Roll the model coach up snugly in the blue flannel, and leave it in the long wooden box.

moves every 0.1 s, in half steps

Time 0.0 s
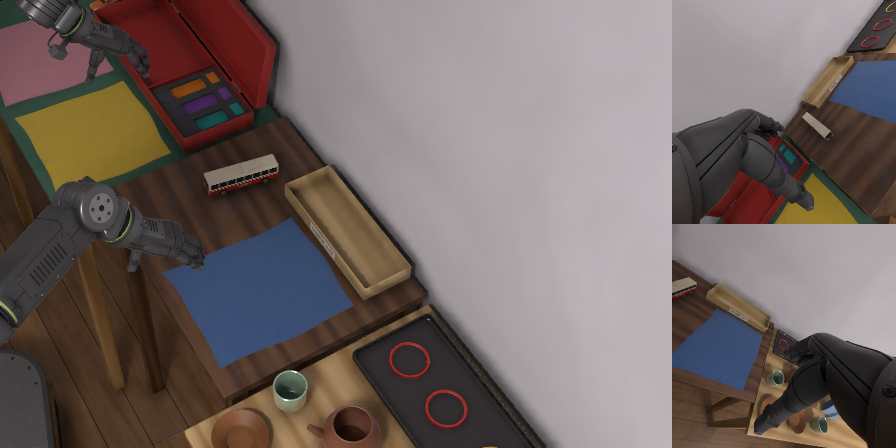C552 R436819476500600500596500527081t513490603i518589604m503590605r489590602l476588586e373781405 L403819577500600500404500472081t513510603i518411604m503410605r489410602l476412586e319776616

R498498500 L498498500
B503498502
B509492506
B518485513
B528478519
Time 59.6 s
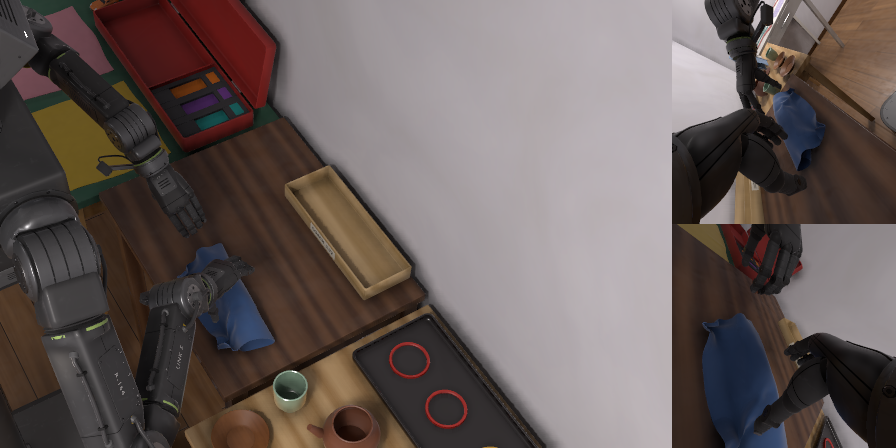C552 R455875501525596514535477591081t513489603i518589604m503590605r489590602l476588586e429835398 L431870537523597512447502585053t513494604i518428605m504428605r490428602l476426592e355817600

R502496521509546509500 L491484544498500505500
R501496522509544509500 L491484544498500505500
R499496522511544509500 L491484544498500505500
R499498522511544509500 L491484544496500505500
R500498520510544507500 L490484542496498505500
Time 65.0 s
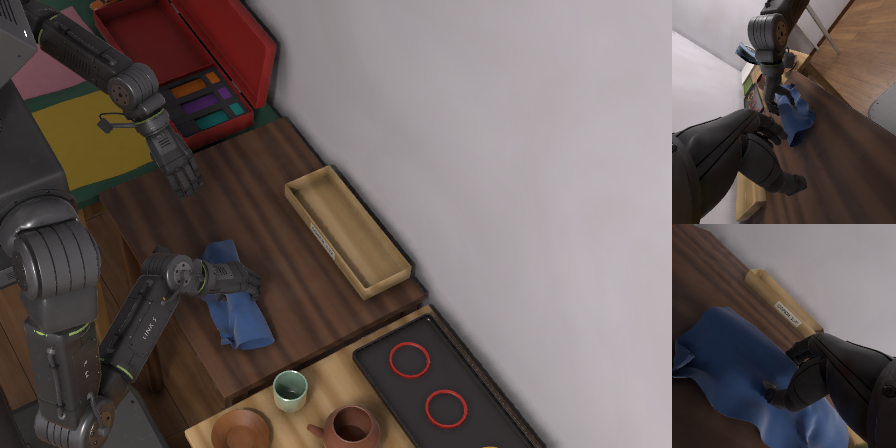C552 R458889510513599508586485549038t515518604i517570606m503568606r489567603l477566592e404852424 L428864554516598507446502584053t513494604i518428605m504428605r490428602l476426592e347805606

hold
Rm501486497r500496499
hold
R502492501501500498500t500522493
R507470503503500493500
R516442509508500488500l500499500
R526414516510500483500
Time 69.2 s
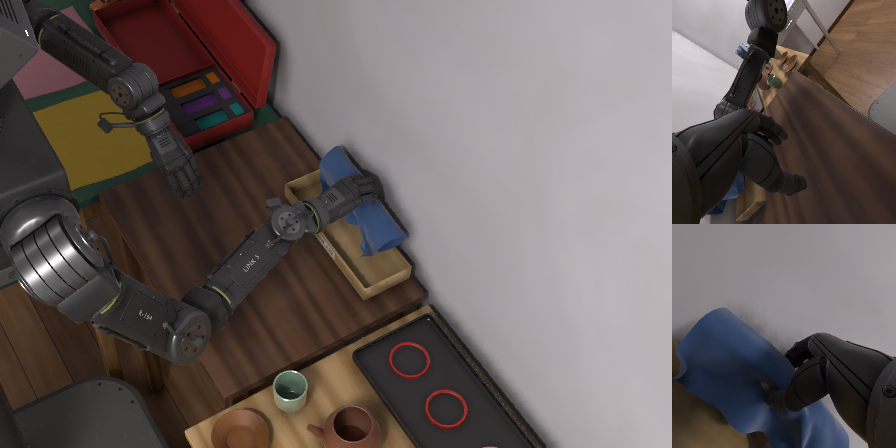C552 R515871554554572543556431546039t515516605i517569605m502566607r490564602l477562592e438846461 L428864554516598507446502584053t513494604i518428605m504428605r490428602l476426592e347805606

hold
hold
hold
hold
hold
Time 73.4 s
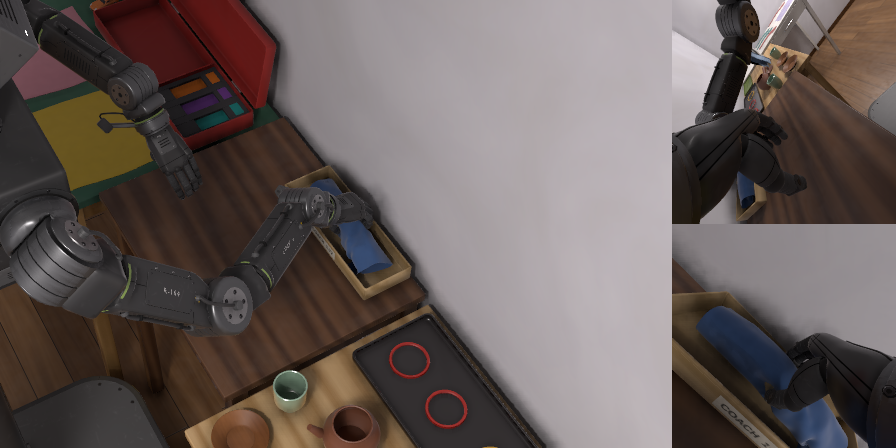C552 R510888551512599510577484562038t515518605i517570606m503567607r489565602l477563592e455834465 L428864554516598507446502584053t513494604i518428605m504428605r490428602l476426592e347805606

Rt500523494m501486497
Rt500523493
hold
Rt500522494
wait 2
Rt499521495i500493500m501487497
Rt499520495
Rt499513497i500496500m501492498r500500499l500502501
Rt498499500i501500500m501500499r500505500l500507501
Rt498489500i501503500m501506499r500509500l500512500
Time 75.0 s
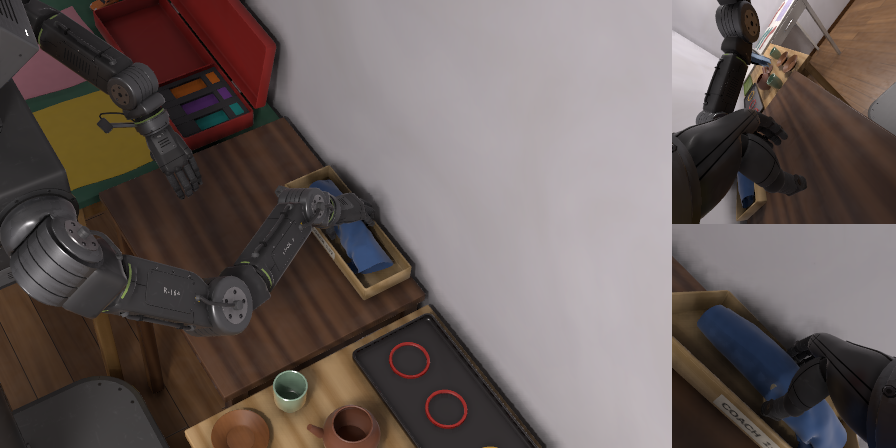C552 R510888551512599510577484562056t513505605i518574606m504574606r489574602l477575592e454834465 L428864554516598507446502584053t513494604i518428605m504428605r490428602l476426592e347805606

hold
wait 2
R499494497
R499472497501500498500
R498444495503500497500
R497416488505498494500e519496462
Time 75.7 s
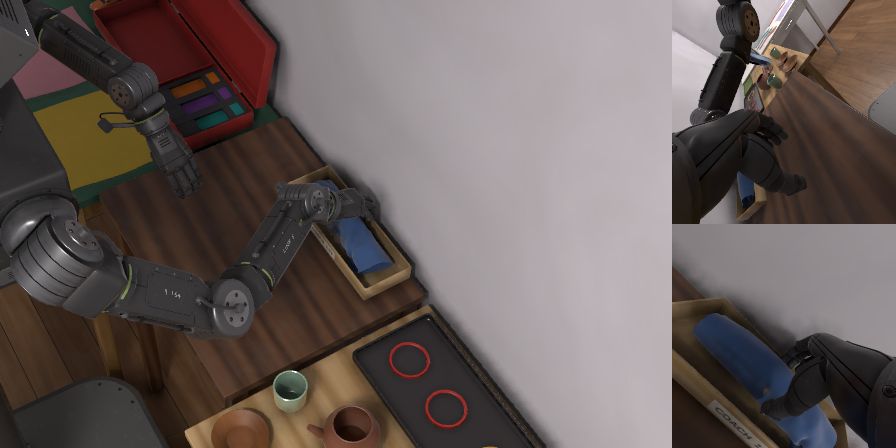C552 R510885551513599510577484562056t513505605i518574606m504574606r489574602l477574592e455834464 L428864554516598507446502584053t513494604i518428605m504428605r490428602l476426592e347805606

R494402475508498493500e524496447
R487414441505496494500
R479432410504494495500
R474450383504492495500
R471458373504490495500
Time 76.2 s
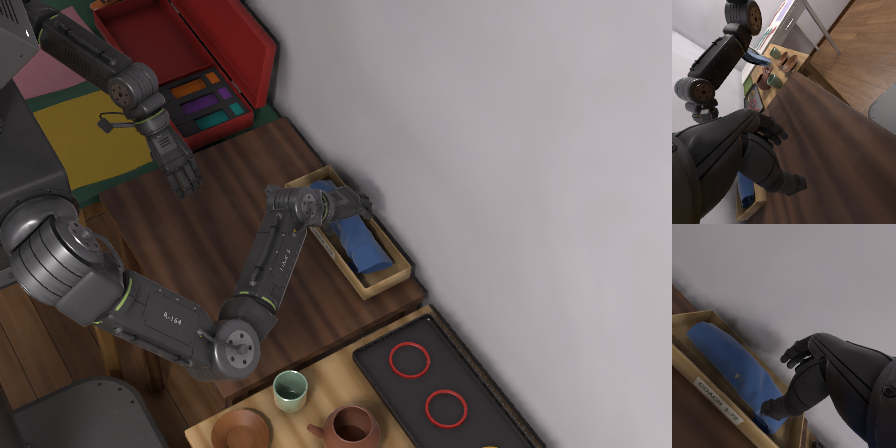C552 R507867536518597515573477564056t513505605i518574606m504574606r489574602l477574592e458835446 L428864554516598507446502584053t513494604i518428605m504428605r490428602l476426592e347805606

R470460371503490497500
R470462371503490497500
R472464378503490499500
R476468388503492499500
R479474410501494498500
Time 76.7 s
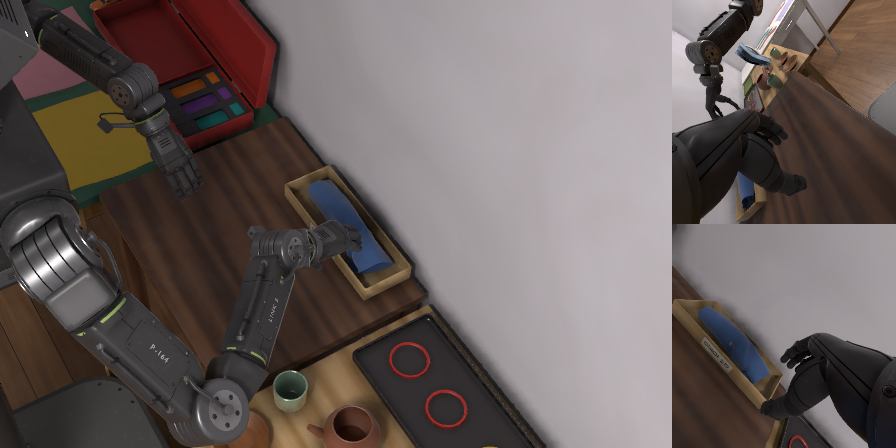C552 R502860511519596519569473568056t513505605i518574606m504574606r489574602l477574592e456830417 L428864554516598507446502584053t513494604i518428605m504428605r490428602l476426592e347805606

R483480431501494498500
R488488458
hold
hold
hold
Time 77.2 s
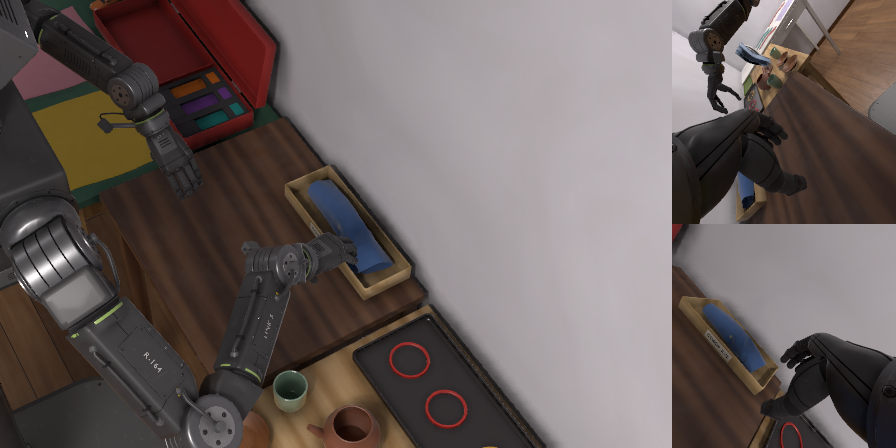C552 R500858504519596520567472569056t513505605i518574606m504574606r489574602l477574592e455825407 L428864554516598507446502584053t513494604i518428605m504428605r490428602l476426592e347805606

hold
hold
hold
hold
hold
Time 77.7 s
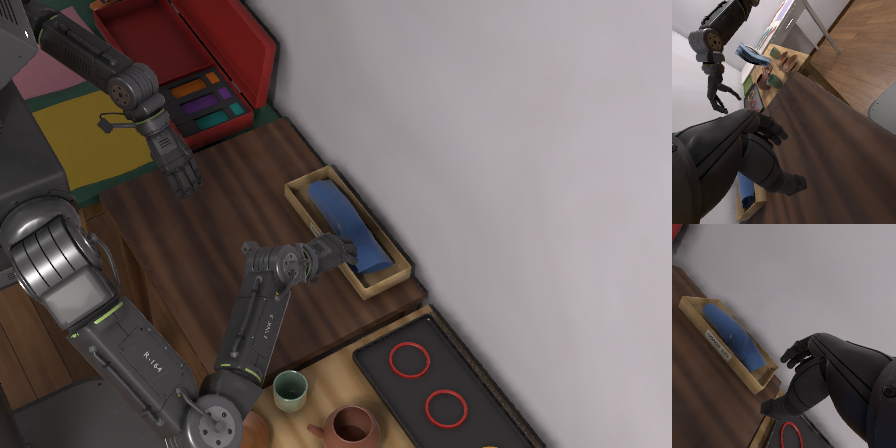C552 R500858504519596520567473569056t513505605i518574606m504574606r489574602l477574592e455825407 L428864554516598507446502584053t513494604i518428605m504428605r490428602l476426592e347805606

hold
hold
hold
hold
hold
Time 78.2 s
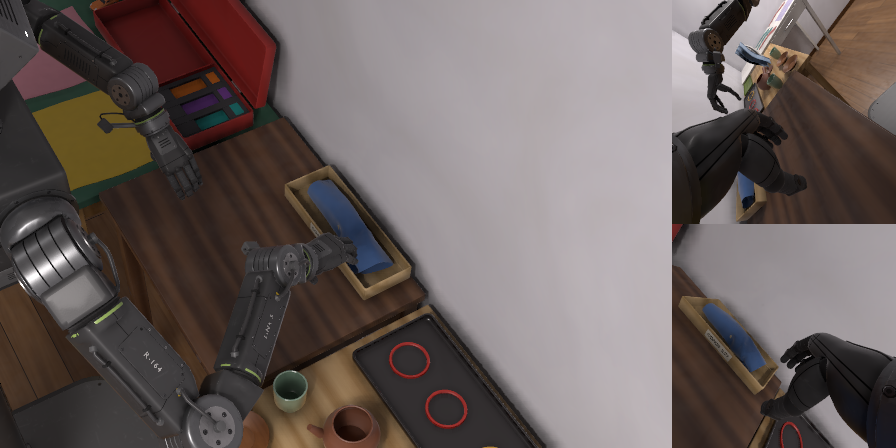C552 R500858504519596520567473569056t513505605i518574606m504574606r489574602l477574592e455825407 L428864554516598507446502584053t513494604i518428605m504428605r490428602l476426592e347805606

done
